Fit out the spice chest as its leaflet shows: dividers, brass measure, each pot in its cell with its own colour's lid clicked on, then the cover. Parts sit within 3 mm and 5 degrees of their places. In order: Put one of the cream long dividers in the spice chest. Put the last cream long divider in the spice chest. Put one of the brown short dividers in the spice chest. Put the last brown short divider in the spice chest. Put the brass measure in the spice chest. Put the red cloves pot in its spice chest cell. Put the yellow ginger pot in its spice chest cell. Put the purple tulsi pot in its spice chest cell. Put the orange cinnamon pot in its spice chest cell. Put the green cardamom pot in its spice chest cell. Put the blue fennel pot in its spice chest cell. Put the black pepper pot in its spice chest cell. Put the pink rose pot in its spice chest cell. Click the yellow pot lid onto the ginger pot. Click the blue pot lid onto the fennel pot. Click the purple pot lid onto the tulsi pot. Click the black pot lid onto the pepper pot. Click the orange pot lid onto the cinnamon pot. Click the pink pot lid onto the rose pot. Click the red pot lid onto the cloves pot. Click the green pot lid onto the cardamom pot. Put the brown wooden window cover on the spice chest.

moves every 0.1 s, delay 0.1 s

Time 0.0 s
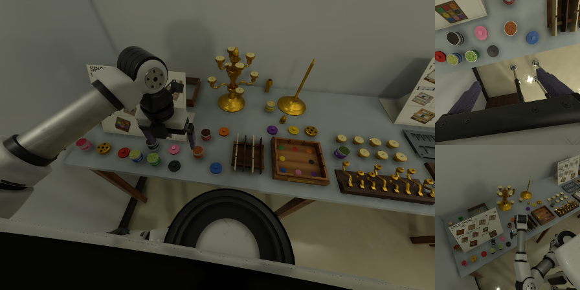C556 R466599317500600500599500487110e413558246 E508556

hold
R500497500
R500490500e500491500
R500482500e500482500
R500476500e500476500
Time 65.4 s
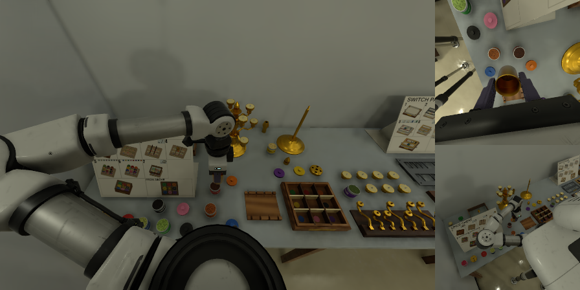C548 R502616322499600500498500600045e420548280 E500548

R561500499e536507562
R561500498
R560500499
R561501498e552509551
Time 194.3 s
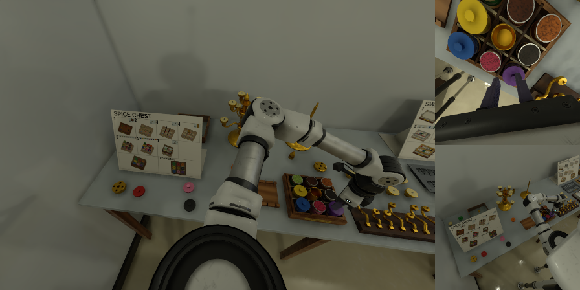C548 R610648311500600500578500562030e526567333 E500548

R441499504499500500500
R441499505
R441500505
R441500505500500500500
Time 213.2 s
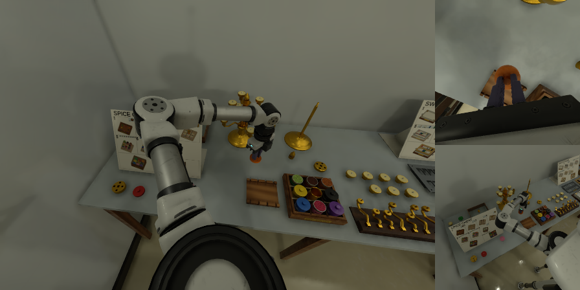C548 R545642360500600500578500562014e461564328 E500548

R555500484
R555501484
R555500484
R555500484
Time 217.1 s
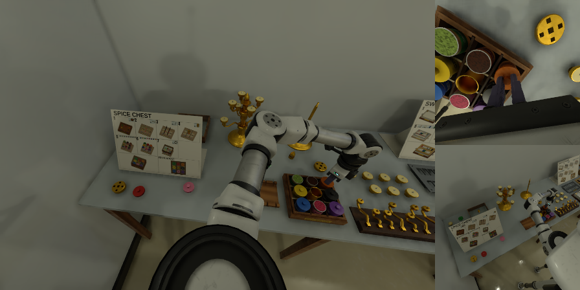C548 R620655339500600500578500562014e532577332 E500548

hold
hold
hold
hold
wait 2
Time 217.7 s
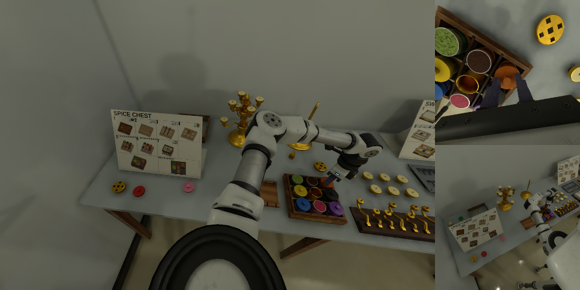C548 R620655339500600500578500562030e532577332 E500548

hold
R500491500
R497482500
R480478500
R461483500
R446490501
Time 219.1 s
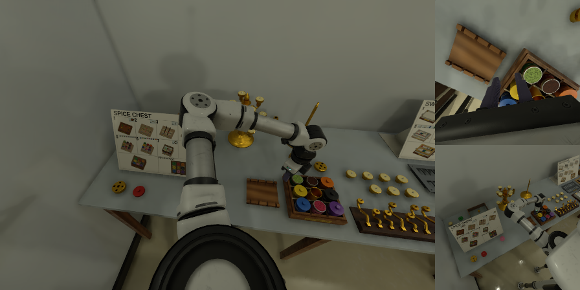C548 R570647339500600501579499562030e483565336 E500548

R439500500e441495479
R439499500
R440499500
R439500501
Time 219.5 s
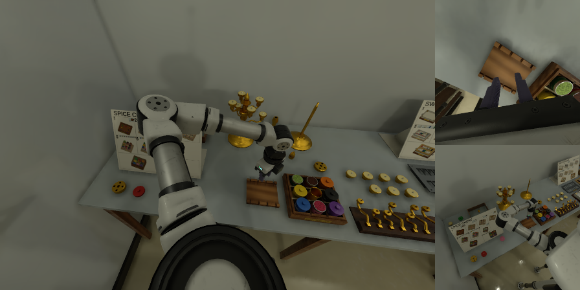C548 R545647339500600500579500562030e460563327 E500548

R439500501
R439500501
R440500501
R440500501
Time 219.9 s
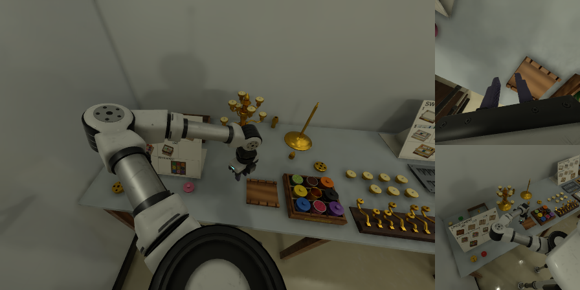C548 R520647339500600501579500562030e440560313 E500548

R439500501500500500500
R439500500
R439500501
R439501501e476500454
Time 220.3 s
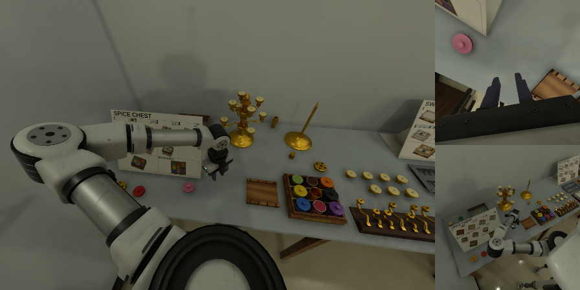C548 R496647339500600500579500562030e425557294 E500548

R440504501
R446515500
R456525501
R473529500
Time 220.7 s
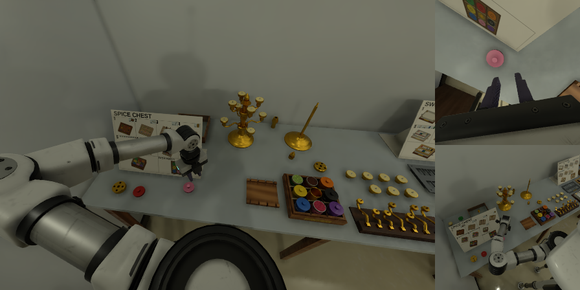C548 R472649339500600500579500562030e416558277 E500548

R488525500
R498515500
R501506500500500500500
hold
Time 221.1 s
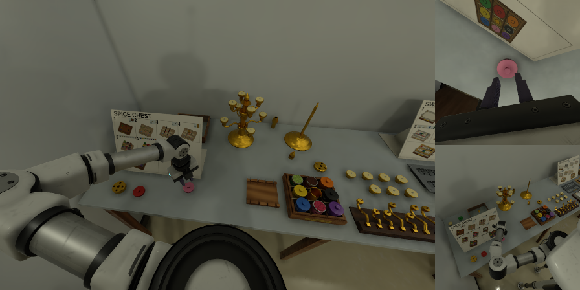C548 R465659339500600500579500562030e414563275 E500548

R500500500
hold
R500502501
R499508501
R499515501
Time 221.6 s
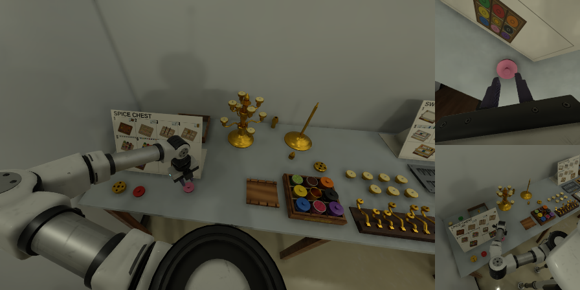C548 R465660339500600500579500562030e414564275 E500548

R499522500
R500523500
R500520500
R500513500
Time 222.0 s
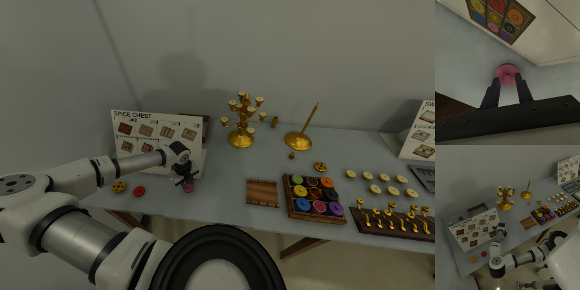C548 R464668339500600500578500562030e414568277 E500548

hold
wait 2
R500500500500500500470
hold
hold
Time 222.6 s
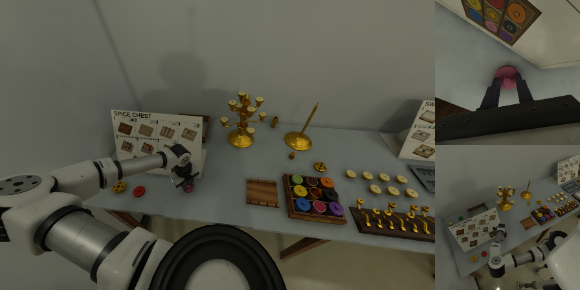C548 R464670339500600500578500562030e415570277 E500548

hold
hold
hold
hold
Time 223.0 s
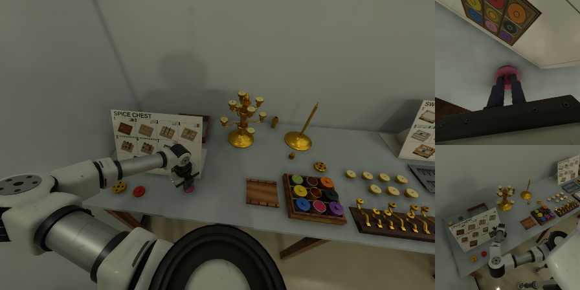C548 R464670339500600500578500562014e415570277 E500548

hold
R500491500
R500480500
R500465500
R503454500
R514450498
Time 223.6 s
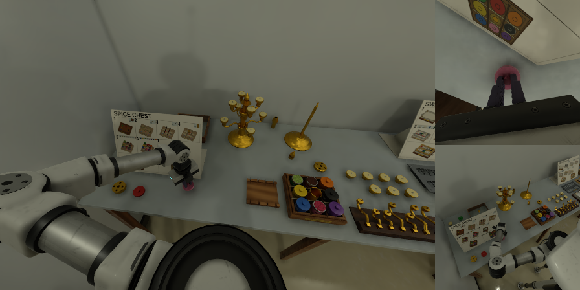C548 R464663339500600500578500562014e415566276 E500548

R526453495
R540465492
R549476490
R555488489
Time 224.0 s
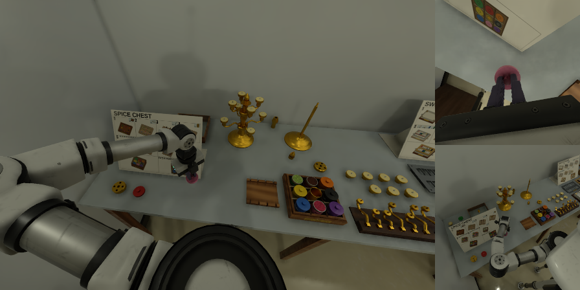C548 R474645337500600500579500562014e417554276 E500548

R557494489
R558499488
R558500488
R558500488
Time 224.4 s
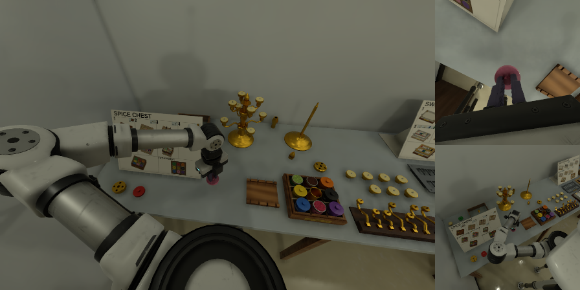C548 R496642333499600500579500562014e424552290 E500548

R557500488
R557500489
R557500489
R557500489500500500500
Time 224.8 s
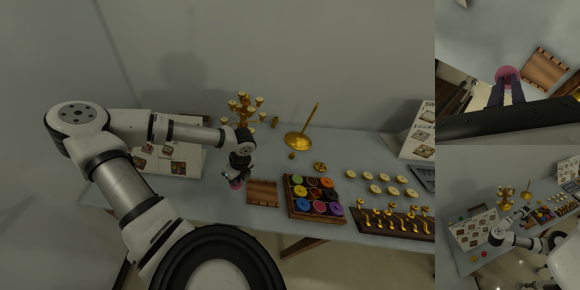C548 R520642328500600500579500562014e437553309 E500548

R557500488
R557500488
R558500488
R557501488
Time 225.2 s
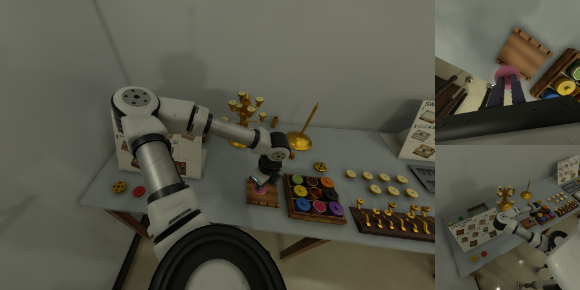C548 R543642324499600500578500562014e458555325 E500548

R557501489
R557501489500500500500
R557500489
R557500488
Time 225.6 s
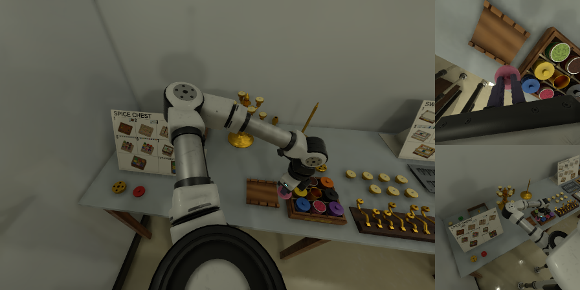C548 R566642320500600500578500562014e482558334 E500548

R557500489
R555501489
R551501490
R539503492
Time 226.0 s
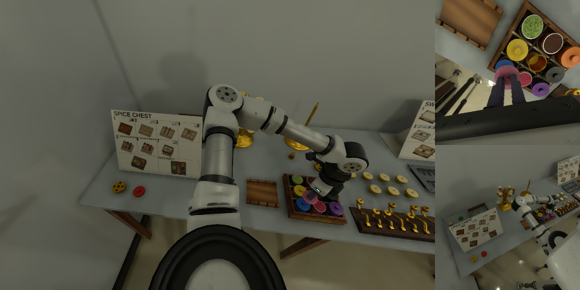C548 R589642315499600500578501562014e505561336 E500548

R525504495
R511504498
hold
hold
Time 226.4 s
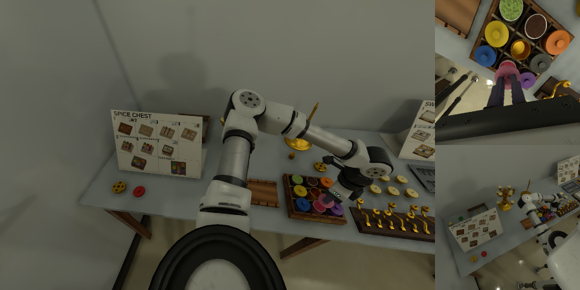C548 R601643313500600500579500562014e517563335 E500548

hold
hold
R500506500
R499512500
R499520499
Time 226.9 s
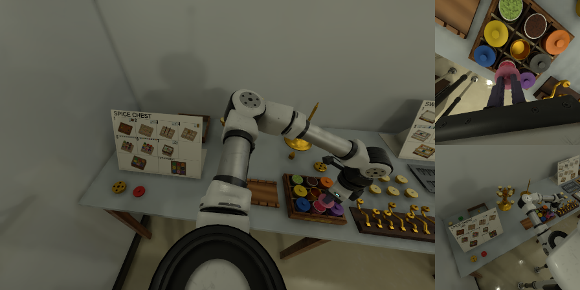C548 R601644313500600500578500562014e517564335 E500548

R500523500
R500522500
R500517500
R500512499
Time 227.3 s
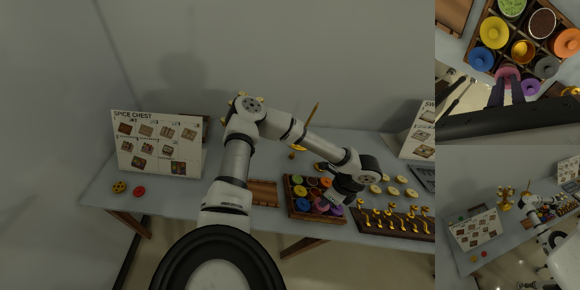C548 R601652313500600500578500562014e518568336 E500548

R500509499
R500508500
R500508500
R500509500
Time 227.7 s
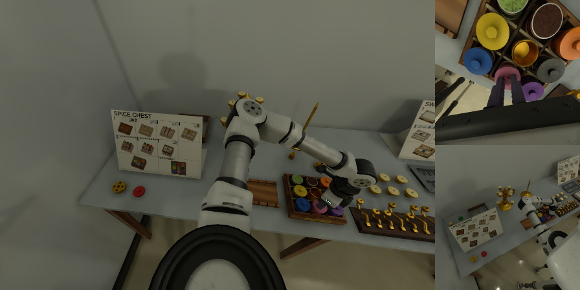C548 R601656313500600500578500562014e519570336 E500548

R500507500
R499504500
R499501500
R499500500
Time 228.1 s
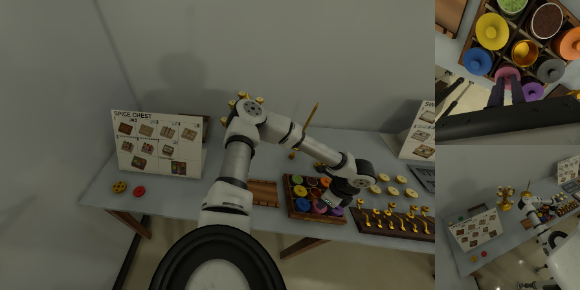C548 R601656313501600500578499562014e519570336 E500548

hold
hold
R500500500500500501516
hold
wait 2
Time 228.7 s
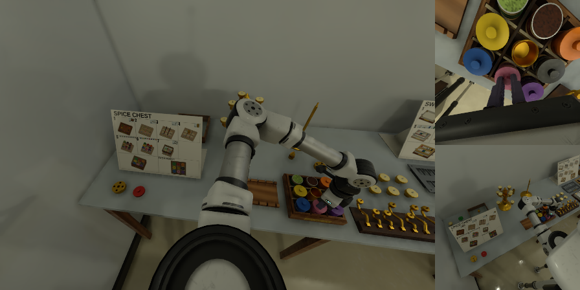C548 R601656313500600500578500562014e519570336 E500548

hold
hold
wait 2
R500491500
R497482501
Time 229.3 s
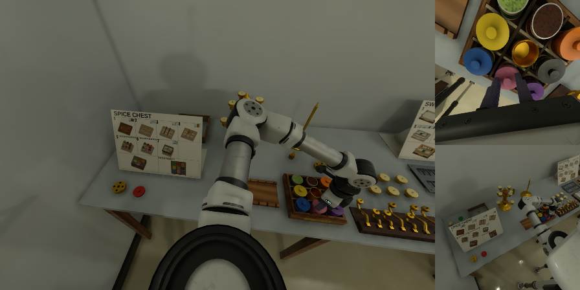C548 R601656313500600500578500562030e519570336 E500548

R483478503
R466481504
R452488506
R445495506
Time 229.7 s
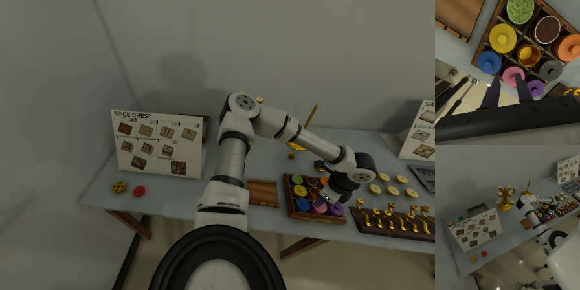C548 R594649314500600500578500562030e511565336 E500548

R442499506
R442500506
R442500506499500500500
R442500507
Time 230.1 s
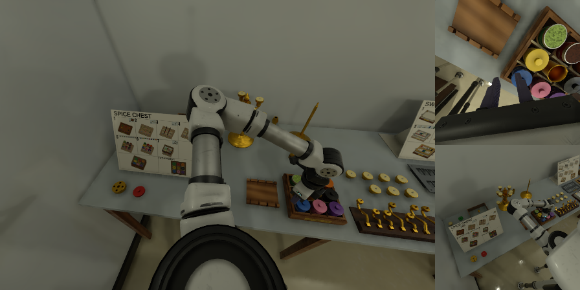C548 R572647316500600501578500562030e489561336 E500548

R442499507500500500500
R442499507
R443499506
R443500507
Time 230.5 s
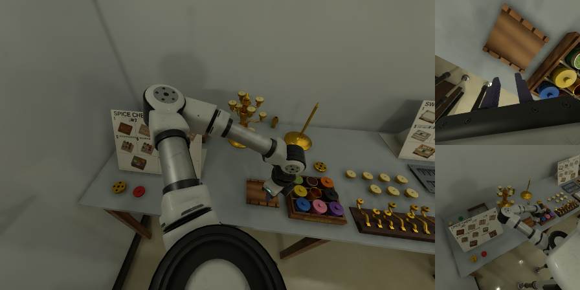C548 R548647319500600500578500562030e465557328 E500548

R443500507
R442500507
R442500506500500500500e450494453
R442500507
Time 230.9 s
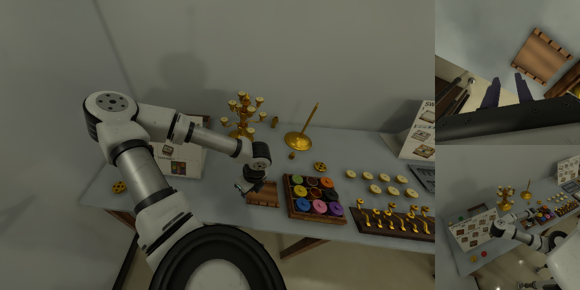C548 R525647321500600500579500562030e443553313 E500548

R443500507
R443500507e464495447
R442500507e465509445
R442500507e469513445
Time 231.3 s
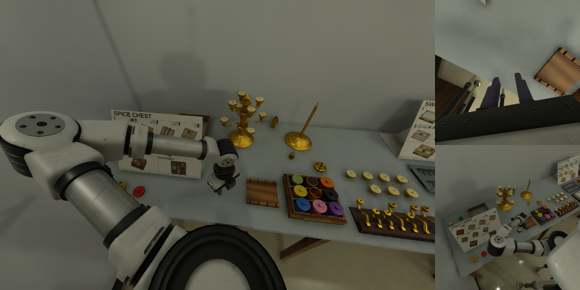C548 R501647324500600500579500562030e426551293 E500548

R442500508
R442500507
R442500507
R442501507
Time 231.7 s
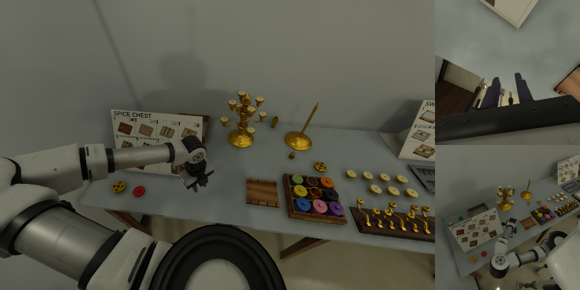C548 R478647326500600500579500562030e416553271 E500548

R442501508
R442501507
R442501507
R442501507
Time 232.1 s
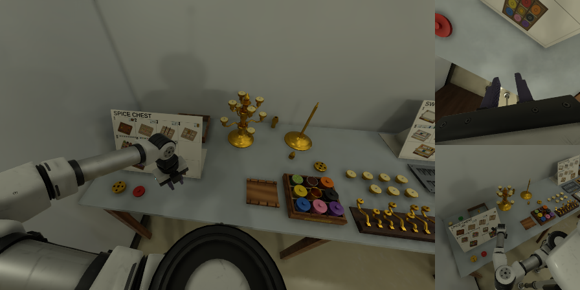C548 R454647329500600500579500562030e413553257 E500548

R442500507
R442500507
R442502507
R443506507
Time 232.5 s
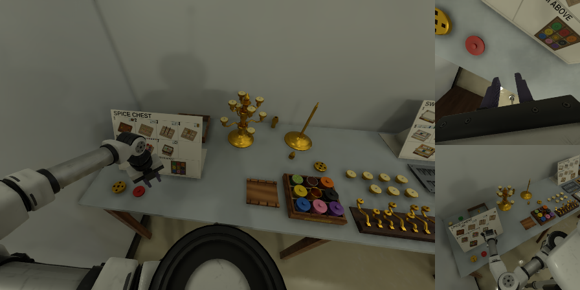C548 R431647331500600500579500562030e412555250 E500548

R450516506
R460526504
R476529503
R490525501
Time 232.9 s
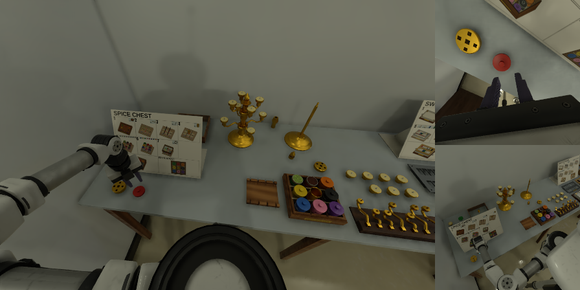C548 R411652333501600500579500562030e411561250 E500548

R499514501
hold
hold
hold
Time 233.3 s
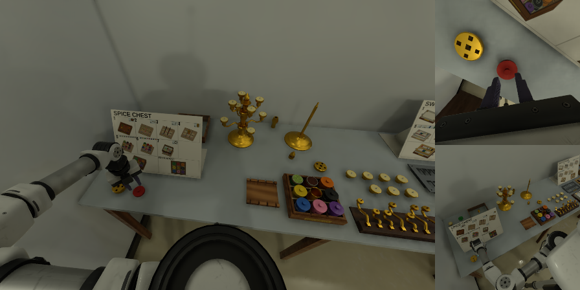C548 R408659334500600500578500562030e410566251 E500548

R500505500
R499511500
R499519500
R500523500
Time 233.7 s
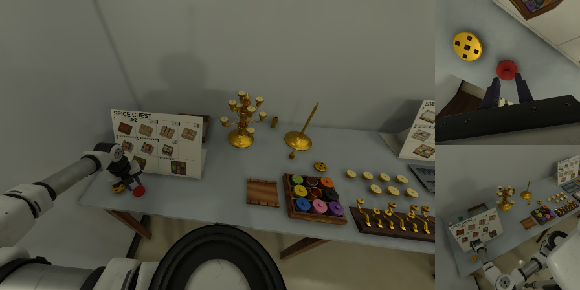C548 R408661334500600500578500562030e410567251 E500548

R501522499
R500516500
R500509500
hold
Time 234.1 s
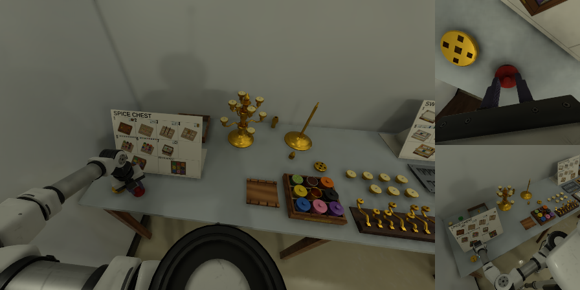C548 R408669333500600500578500562030e410571253 E500548

hold
hold
R500500500500500500470
hold
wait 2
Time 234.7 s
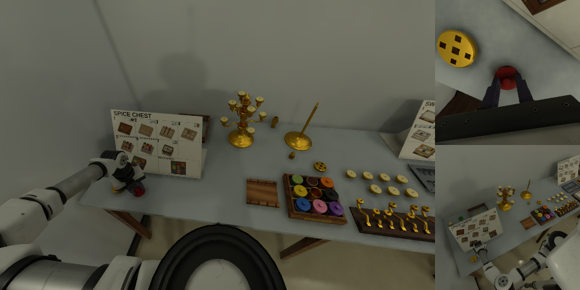C548 R408670334500600500578500562030e410572253 E500548

hold
hold
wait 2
R500490500
R500478500
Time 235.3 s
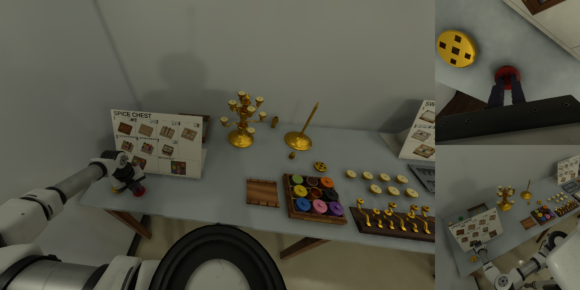C548 R408670334500600500578500562014e409572253 E500548

R501462500
R505453500
R517449501
R532455501
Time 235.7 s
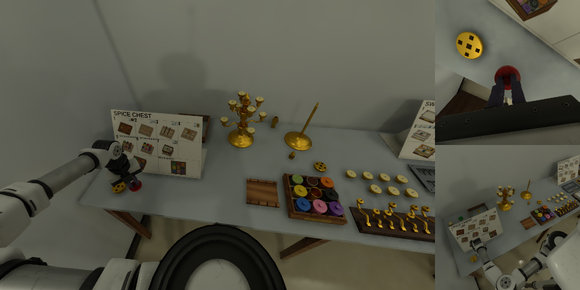C548 R409654334500600501578500562014e410564251 E500548

R546468502
R555480502
R560491502
R561496502
